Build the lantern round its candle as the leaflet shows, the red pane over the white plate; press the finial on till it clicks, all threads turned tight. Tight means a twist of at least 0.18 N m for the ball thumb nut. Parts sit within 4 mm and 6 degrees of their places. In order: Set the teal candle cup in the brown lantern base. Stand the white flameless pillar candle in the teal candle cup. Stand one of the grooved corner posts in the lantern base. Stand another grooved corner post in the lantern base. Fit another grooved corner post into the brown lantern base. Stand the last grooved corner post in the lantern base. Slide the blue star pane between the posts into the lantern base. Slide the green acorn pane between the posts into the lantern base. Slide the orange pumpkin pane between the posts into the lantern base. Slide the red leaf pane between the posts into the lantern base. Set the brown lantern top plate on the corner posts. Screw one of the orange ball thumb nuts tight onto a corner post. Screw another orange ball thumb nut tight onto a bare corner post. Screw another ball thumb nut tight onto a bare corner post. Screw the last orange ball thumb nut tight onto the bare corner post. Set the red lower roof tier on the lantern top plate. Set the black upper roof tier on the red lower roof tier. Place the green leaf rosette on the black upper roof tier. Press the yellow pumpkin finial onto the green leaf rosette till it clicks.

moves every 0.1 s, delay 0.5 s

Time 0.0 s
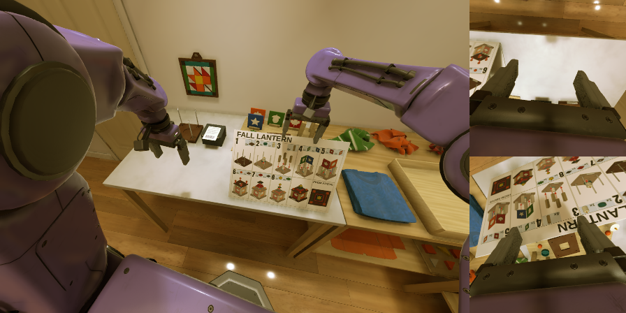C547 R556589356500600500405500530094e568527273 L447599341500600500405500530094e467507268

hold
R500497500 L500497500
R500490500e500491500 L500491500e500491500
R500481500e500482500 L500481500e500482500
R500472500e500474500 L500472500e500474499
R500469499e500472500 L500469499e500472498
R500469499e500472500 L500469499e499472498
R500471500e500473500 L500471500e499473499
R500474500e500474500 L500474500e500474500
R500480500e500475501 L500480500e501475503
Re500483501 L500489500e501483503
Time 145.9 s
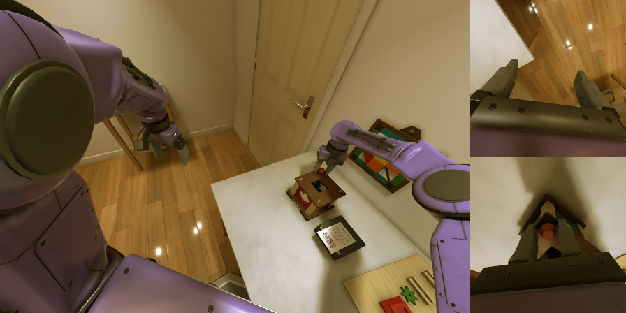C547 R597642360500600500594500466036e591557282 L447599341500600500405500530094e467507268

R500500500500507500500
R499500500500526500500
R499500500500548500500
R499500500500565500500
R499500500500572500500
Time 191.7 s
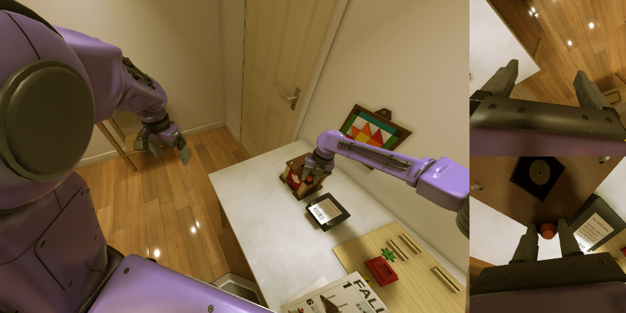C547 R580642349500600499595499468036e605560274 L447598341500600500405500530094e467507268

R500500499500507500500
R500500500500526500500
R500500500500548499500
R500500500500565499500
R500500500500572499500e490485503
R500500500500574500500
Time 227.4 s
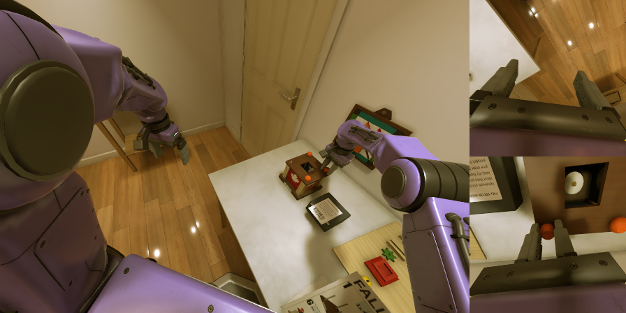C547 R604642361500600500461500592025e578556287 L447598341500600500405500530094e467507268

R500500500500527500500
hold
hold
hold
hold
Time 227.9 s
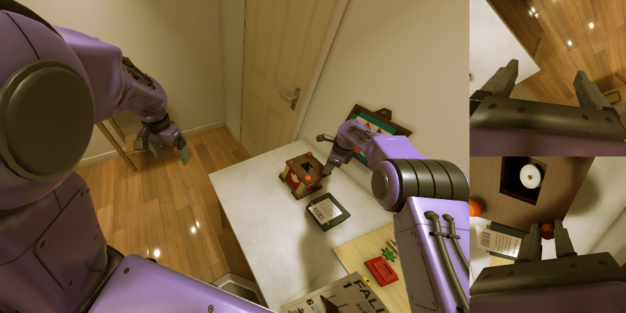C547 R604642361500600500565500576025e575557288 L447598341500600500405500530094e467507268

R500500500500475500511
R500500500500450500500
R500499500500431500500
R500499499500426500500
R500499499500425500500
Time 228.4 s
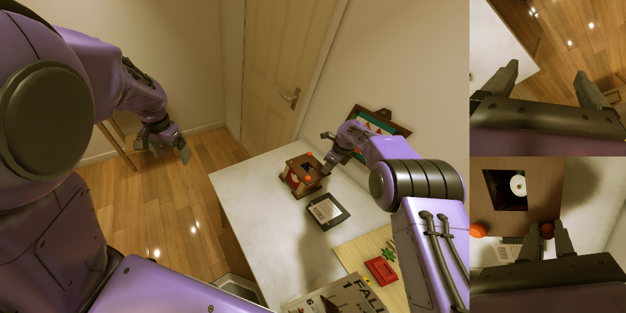C547 R604642361500600500581500559025e574557288 L447598341500600500405500530094e467507268

R500500499500424500500
R500500500500424500500
R500500500500425500500
R500500500500425500500
R500500500500425500500
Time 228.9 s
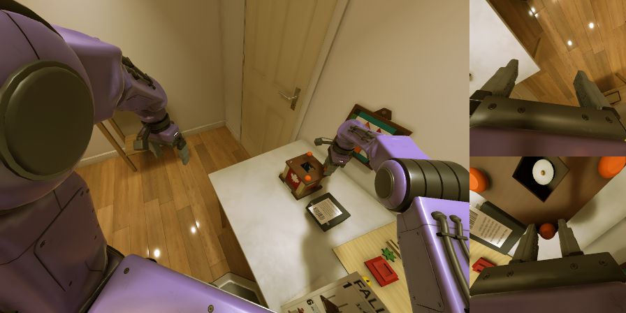C547 R604641361500600500516500599036e576556287 L447598341500600500405500530094e467507268

R500500500500424500500
R500500500500424500500
R500500500500424500500
R500500500500425500500
R500500500500425500500
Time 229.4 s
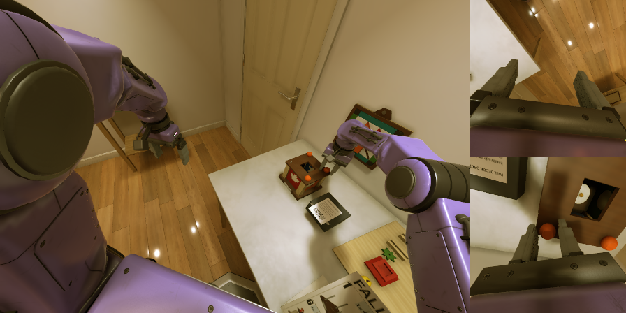C547 R604642361500600500418500557036e580556286 L447598341500600500405500530094e467507268

R500500499500425500500
R500500500500425500500
R500499500500425500500
R500499500500424500500
R500500500500424500500
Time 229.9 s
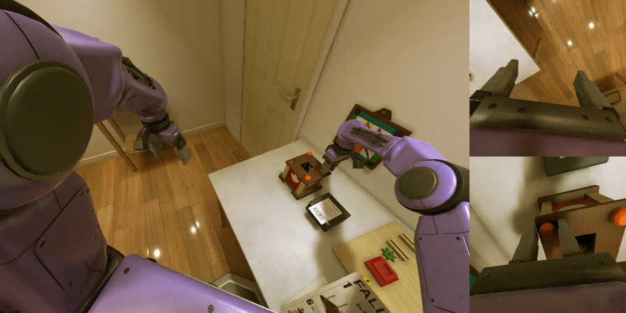C547 R604642361500600500413500451036e585556285 L447598341500600500405500530094e467507268

R500500500501424500500
R500500500501425500500
R500499500500425500500
R500500500500429500500
R500500500500450500500
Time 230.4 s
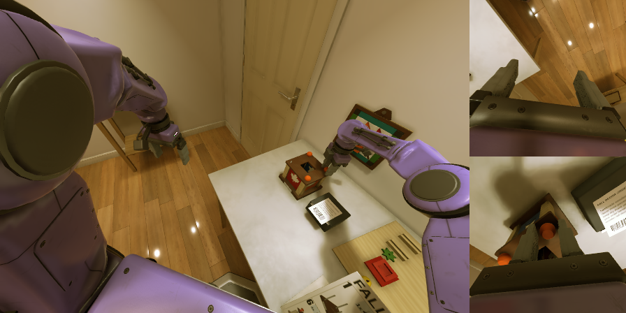C547 R604641361500600499506499400036e590558283 L447598341500600500405500530094e467507268

R500500500500473500500
R500500500
hold
hold
hold
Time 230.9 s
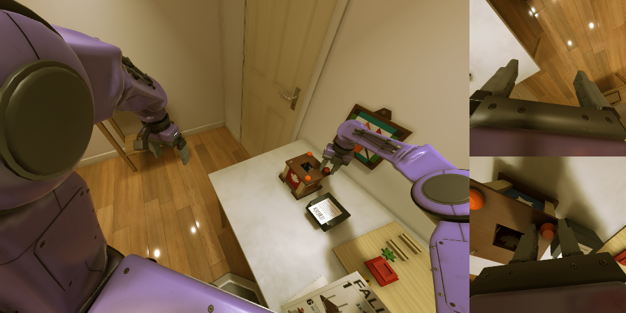C547 R604641361500600500591500459036e593560282 L447598341500600500405500530094e467507268

R500500500500502500478
R500500500500507500500
R500500500500526500500
R500500500500548500500
R500500500500565500500
R500500500500572500500
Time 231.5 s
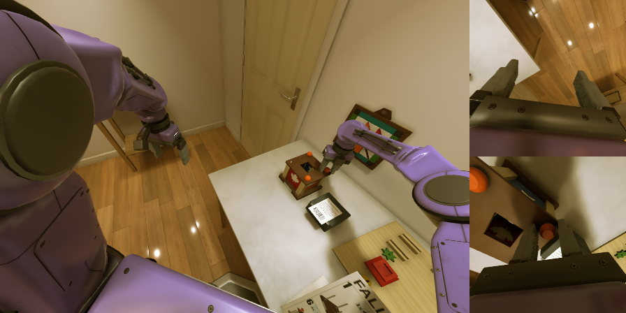C547 R604642361500600500596500473036e594561282 L447598341500600500405500530094e467507268

R500500500500575500500
R500500500500575500500
R500500500500575500500
R500500500500575500500
R500500500500576499500
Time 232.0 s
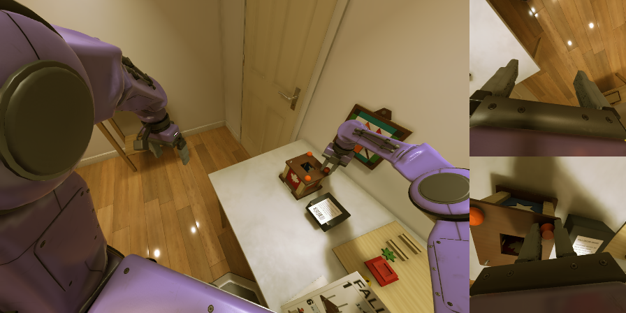C547 R604642361500600500567500425024e592560282 L447598341500600500405500530094e467507268

R500500500500576500500
R500500500499576500500
R500500500500575500500
R500500500499575500500
R500500500500575500500
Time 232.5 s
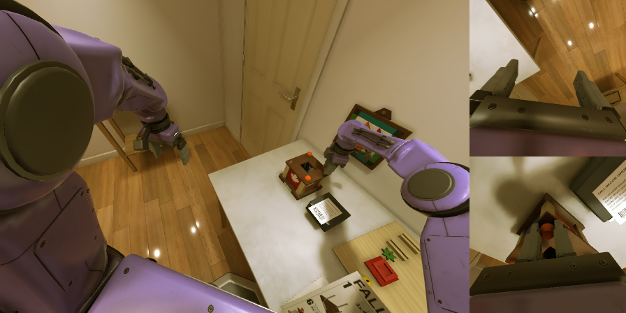C547 R604642361499600500463500407024e588557284 L447598341500600500405500530094e467507268

R500500500500576500500
R500500500500576500500
R500500500500576500500
R500500500500575500500
R500500500500575500500
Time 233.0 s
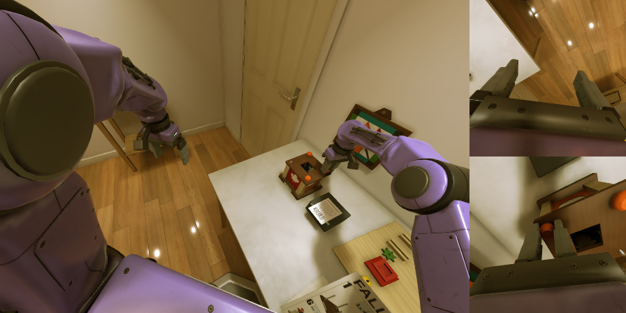C547 R604642361500600500400500493024e584556285 L447598341500600500405500530094e467507268

R500500500500575500500
R500500500500576500500
R500500500500576500500
R500500500500576500500
R500500500500571500500
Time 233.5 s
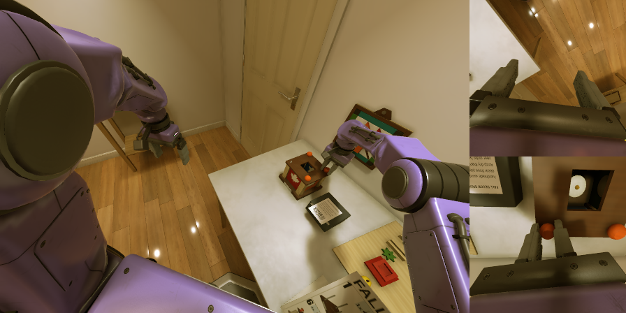C547 R604642361500600500451500587024e579556287 L447598341500600500405500530094e467507268

R500500500499550500500
R500500500499527500500
hold
hold
hold
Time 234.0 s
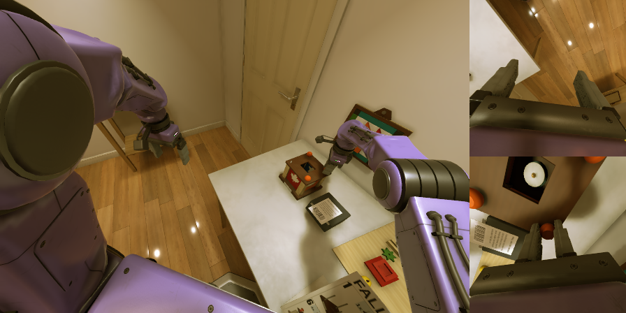C547 R604642361500600500557500582024e575556288 L447598341500600500405500530094e467507268

hold
R500500500500475500512
R500500500500450500500
R500500500500431500500
R500499500501426500500
R500499500501425500500
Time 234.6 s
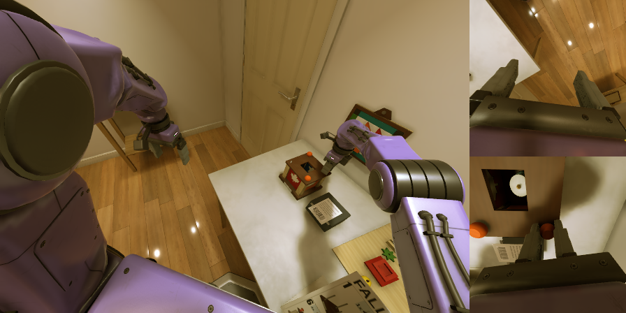C547 R604642361500600500581500559024e574557288 L447598341500600500405500530094e467507268

R500499499500424500500
R500500499500424500500
R500500500500424500500
R500500500500425500500
R500500500500425500500
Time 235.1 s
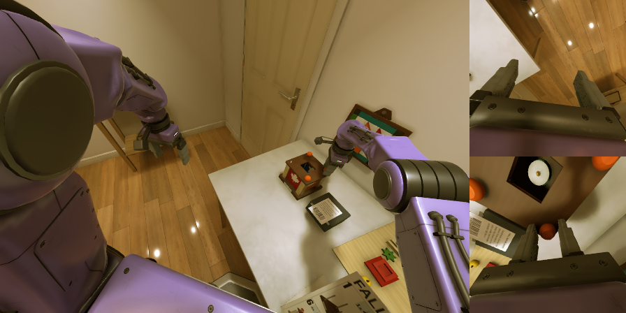C547 R604642361500600500527500596036e576557287 L447598341500600500405500530094e467507268

R500500500500425500500
R500500500500425500500
R500500500500424500500
R500500499500424500500
R500500499500424500500
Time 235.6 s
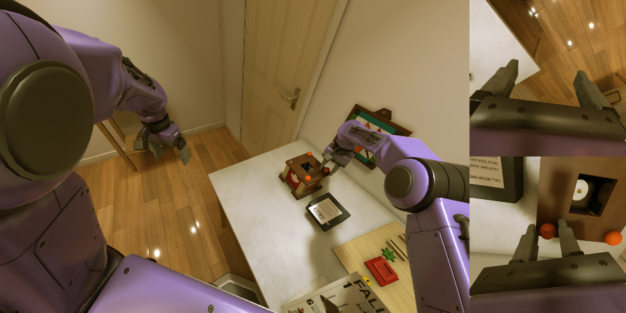C547 R604642361500600500425500566036e581556286 L447598341500600500405500530094e467507268

R500500499500425500500
R500500500500425500500
R500500500500425500500
R500500500500425500500
R500500500501425500500
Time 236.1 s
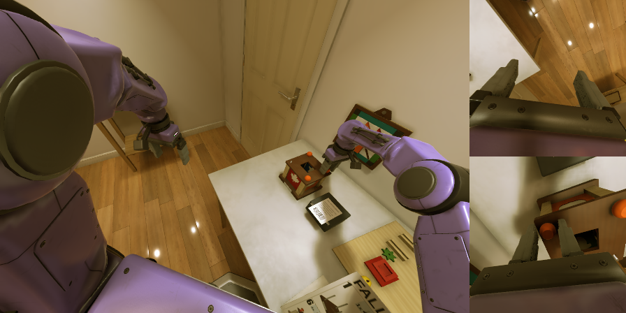C547 R604642361500600500408500461036e585557285 L447598341500600500405500530094e467507268

R500500500501424500500
R500499500501424500500
R500499500500424500500
R500500500500429500500
R500500500500450500500
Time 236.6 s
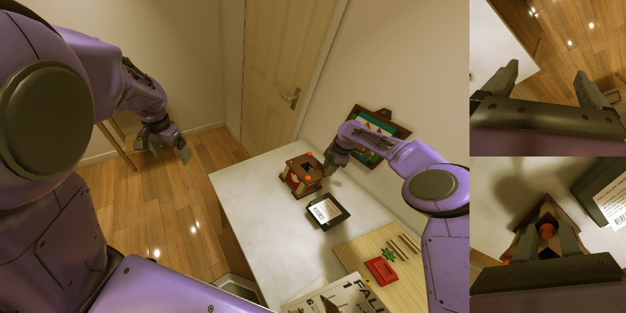C547 R604642361500600499495499400036e590558283 L447598341500600500405500530094e467507268

R500500500500474500500
hold
hold
hold
R500500500500501500478
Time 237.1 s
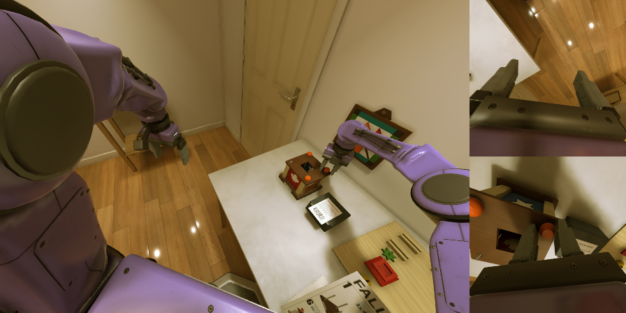C547 R604642361500600500587500451036e593560282 L447598341500600500405500530094e467507268

R500500500500506500500
R500500500500526500500
R500500500500548500500
R500500500500565500500
R500500500500572500500
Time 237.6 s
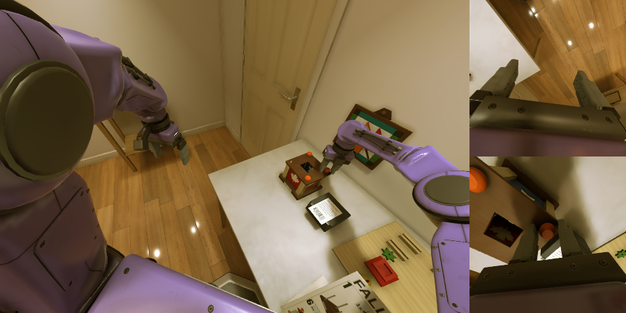C547 R604642361500600500596500472036e594561282 L447598341500600500405500530094e467507268

R500500500500575500500
R500500500500575499500
R500500500500575499500
R500500500500575500500
R500500500500576500500
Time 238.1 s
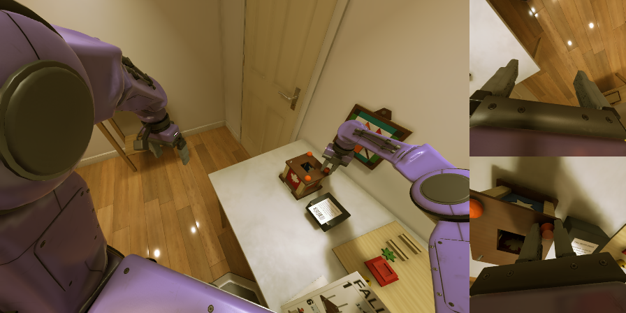C547 R604642361500600500574500433023e593560282 L447598341500600500405500530094e467507268

R500500500500576500500
R500500500499576500500
R500500500499575500500
R500500500500575500500
R500500500500575500500
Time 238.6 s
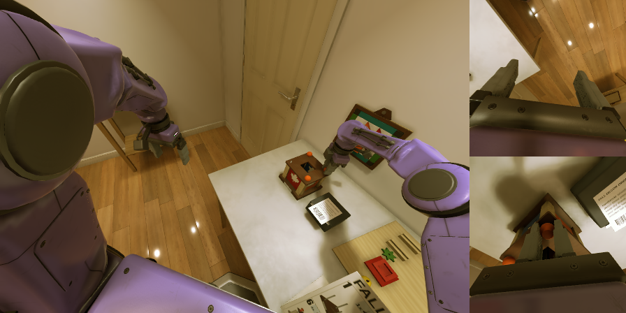C547 R604642361500600500473500404023e588557284 L447598341500600500405500530094e467507268

R500500500500576500500
R500500499500576500500
R500500499500576500500
R500500500500575500500
R500500500500575500500
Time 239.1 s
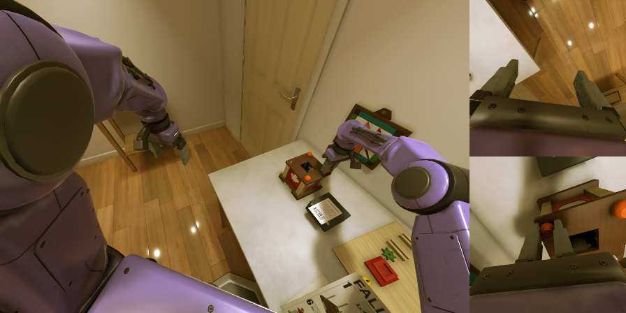C547 R604642361500600500402500482023e584556285 L447598341500600500405500530094e467507268

R500500500500575500500
R500500500500576500500
R500500500500576500500
R500500500500576500500
R500500500500571500500
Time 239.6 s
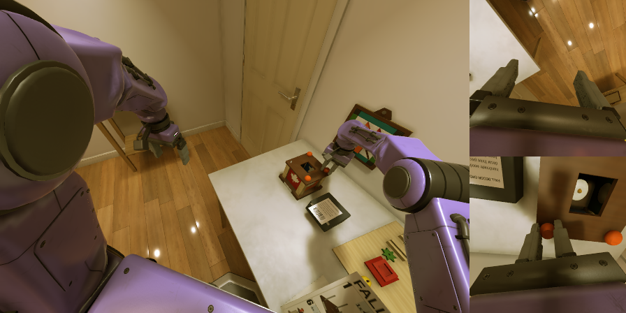C547 R604642361500600500433500574023e579556286 L447598341500600500405500530094e467507268

R500500500500550500500
R500500500500527500500
hold
hold
hold
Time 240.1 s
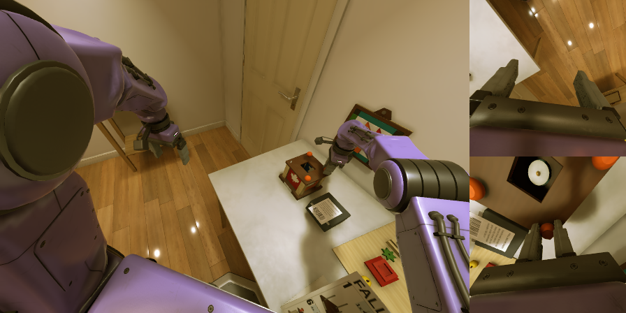C547 R604642361500600500547500588023e575556288 L447598341500600500405500530094e467507268

hold
R500500500500475500513
R500500500500450500500
R500500500500431500500
R500500500500426500500
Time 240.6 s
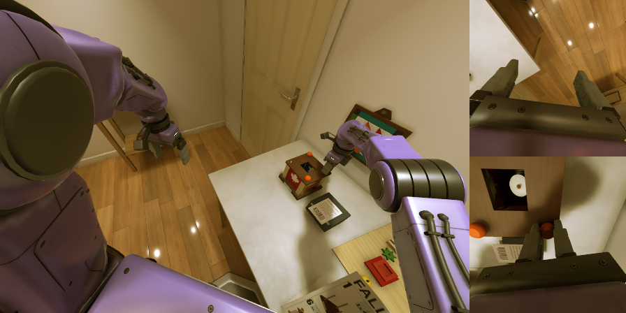C547 R604642361500600500581500559023e574557288 L447598341500600500405500530094e467507268

R500500500500425500500
R500500500500424500500
R500500500500424500500
R500500500500424500500
R500500500500425500500
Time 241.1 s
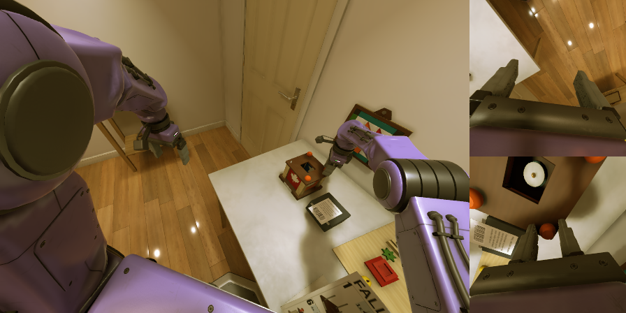C547 R604642361500600500537500593036e576556288 L447598341500600500405500530094e467507268

R500499499500425500500
R500500499500425500500
R500500499500425500500
R500500500500424500500
R500500500500424500500
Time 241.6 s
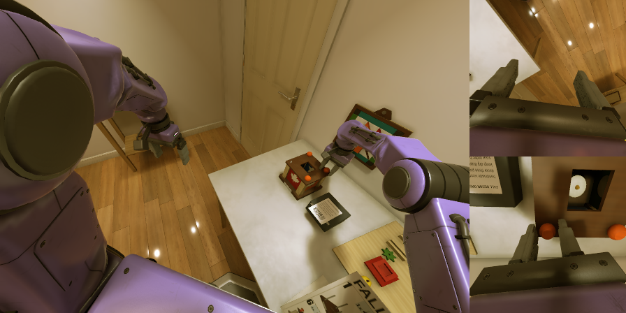C547 R604642361500600500433500574036e580556286 L447598341500600500405500530094e467507268

R500500500500424500500
R500500500500425500500
R500499500500425500500
R500499500501425500500
R500500500501425500500
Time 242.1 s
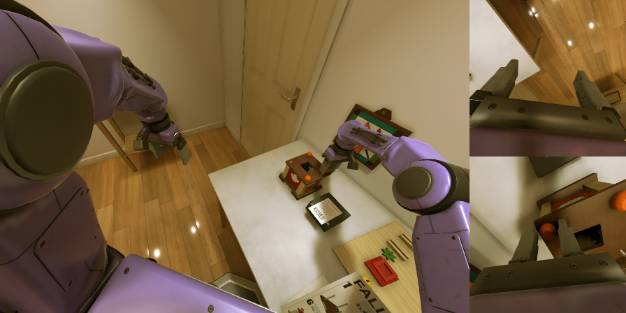C547 R604642361500600500404500472036e584557285 L447598341500600500405500530094e467507268

R500500500500425500500
R500500500500424500500
R500500500500424500500
R500500500500425500500
R500500500500429500500
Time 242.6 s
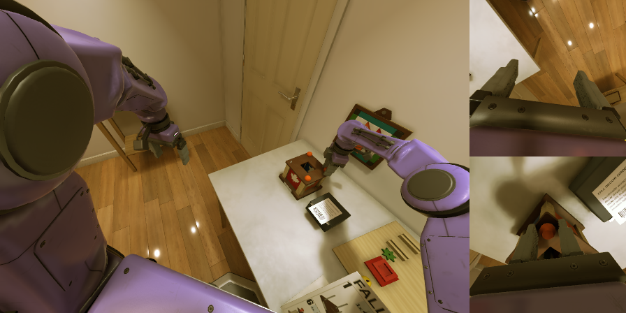C547 R604642361500600500484500401036e589558284 L447598341500600500405500530094e467507268

R500500500500450500500
R500500500500473500500
hold
hold
hold
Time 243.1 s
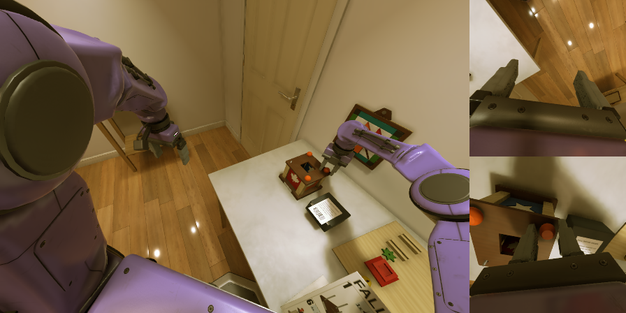C547 R604642361500600500582500442036e593560282 L447598341500600500405500530094e467507268

hold
R500499500500502500477
R500499500500506500500
R500499500500524500500
R500499500501544500500
R500499500501560500500
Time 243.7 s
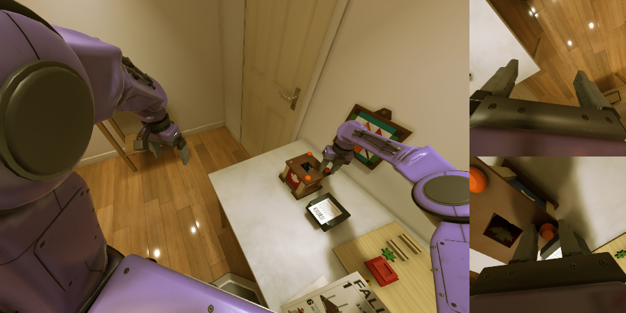C547 R604642361500600500596500473036e594561282 L447598341500600500405500530094e467507268

R500500500500567500500
R500500500500570500500
R500500500500570500500
R500500500500570500500
R500500500500570500500
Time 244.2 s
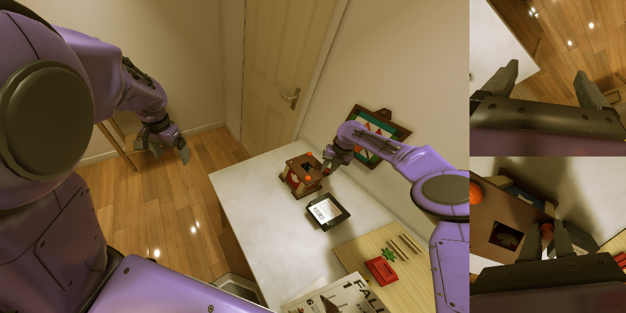C547 R604642361500600500587500451024e593560282 L447598341500600500405500530094e467507268

R500500500500571500500
R500499500499571500500
R500499500499570500500
R500499500499570500500
R500500500500570500500
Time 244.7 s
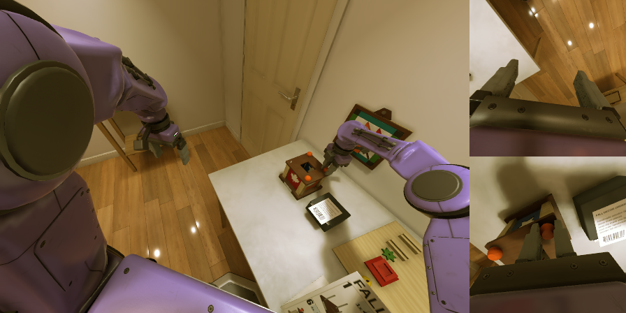C547 R604642361500600500505500400024e590558283 L447598341500600500405500530094e467507268

R500499500500570500500
R500500500500570499500
R500500500500570500500
R500500500500570499500
R500500500500567500500
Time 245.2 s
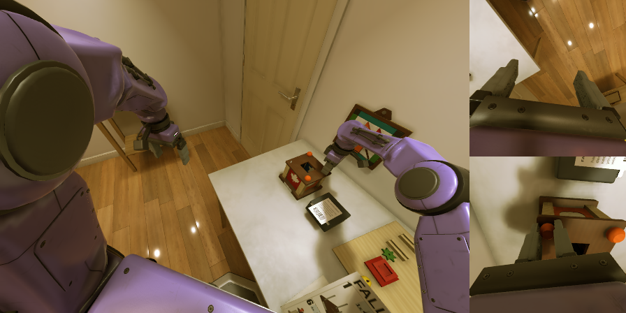C547 R604642361500600500416500446024e585557285 L447598341500600500405500530094e467507268

R500500500500548500500
hold
hold
hold
hold
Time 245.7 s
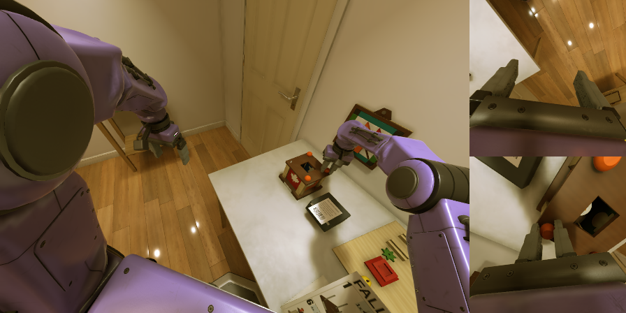C547 R604642361500600500411500545024e581556286 L447598341500600500405500530094e467507268

R500499500500515500500
R500499500500530500500
R500499500500541500500
R500499500500541500500
R500499500500529500500
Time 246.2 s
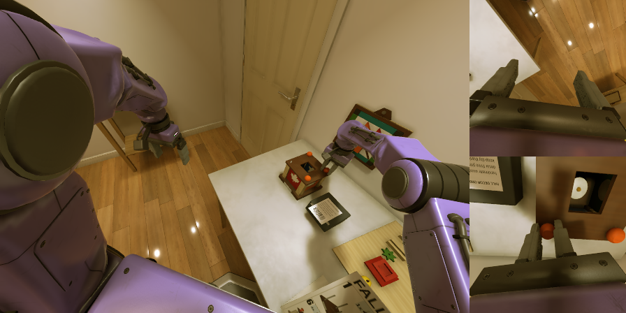C547 R604642361500600500437500578024e579556287 L447598341500600500405500530094e467507268

hold
hold
R500499500500502500500
hold
hold
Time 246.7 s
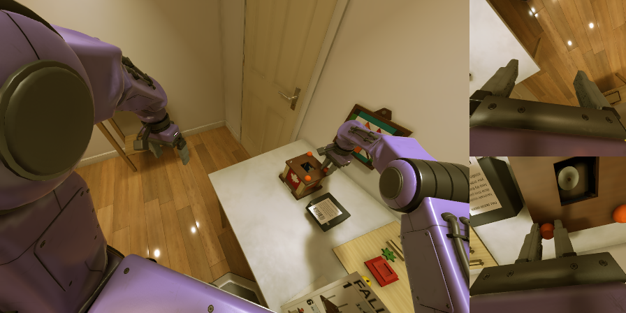C547 R604642361500600500472500596024e578556287 L447598341500600500405500530094e467507268

hold
hold
R500499500500515500500
R500499500500529500500
R500499500500541500500
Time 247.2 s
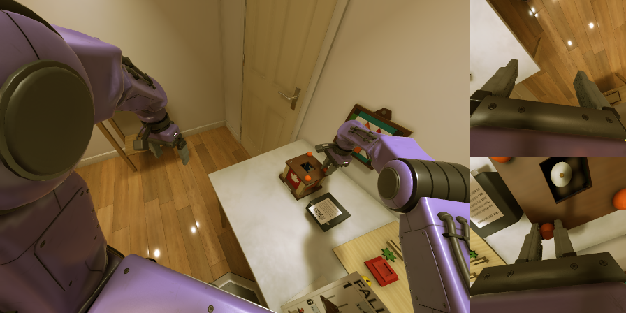C547 R604642361500600500485500599024e578556287 L447598341500600500405500530094e467507268

R500499500500542500500
R500499500500531500500
hold
hold
hold
hold
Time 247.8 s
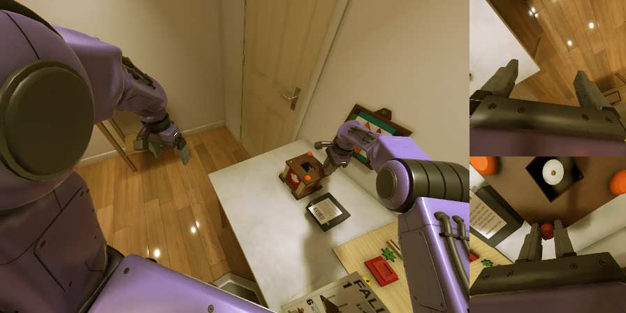C547 R604642361500600500511500599024e577556287 L447598341500600500405500530094e467507268

R500500500500500500517
hold
hold
hold
hold
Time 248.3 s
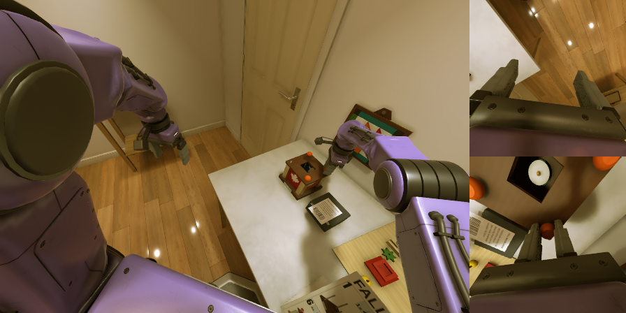C547 R604642361500600500537500593025e576557288 L447598341500600500405500530094e467507268

hold
R500490500
R500480500
R500473500
R499474499
R499482499
hold
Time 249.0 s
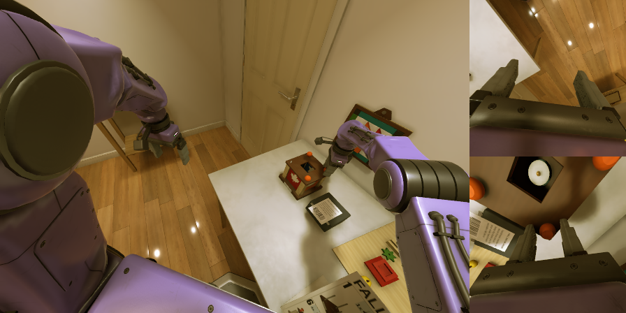C547 R604642361500600500537500593042e576557288 L447598341500600500405500530094e467507268

R500498500
hold
hold
hold
B500500504
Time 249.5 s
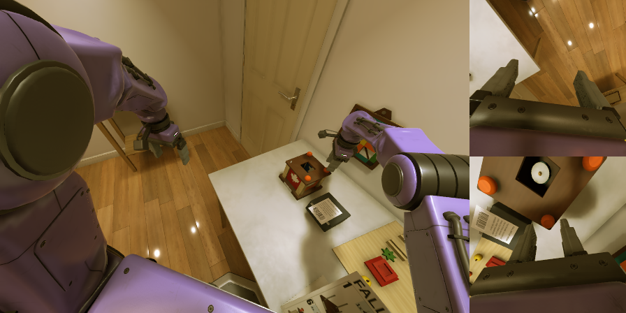C547 R604633361500600500537500593042e575551286 L447598341500600500405500530094e467507268

B500500515
B500500532
R498500501 L498500500 B500500548
B500500561
R496499501 B500500568
L498500499 B500500570
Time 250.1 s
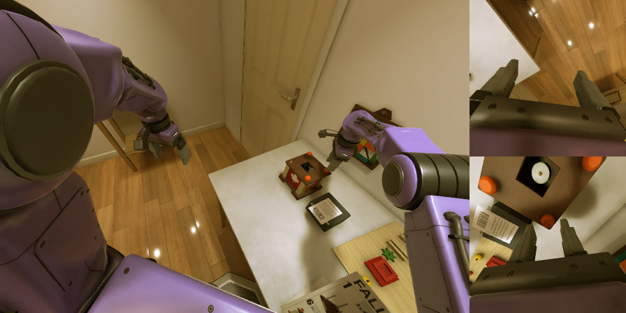C547 R604633361500600500537500593042e575551286 L447598341500600500405500530094e467507268

B500500568
B500500561
R501500500 B500500550
L501500500 B500500536
R502501499 B500500519
